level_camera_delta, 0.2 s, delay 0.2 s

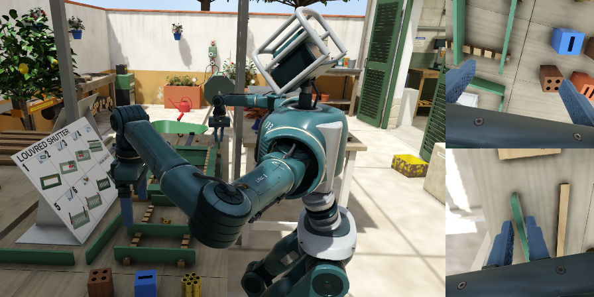R -7 521 1593, 0 100 0, -99 0 -11, 18. L -192 383 648, 0 100 0, -1 0 -100, 110. Base. Camera 569, 1 34 94, 100 -3 0

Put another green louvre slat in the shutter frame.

R500504500500500500500 L500500500 B500500500
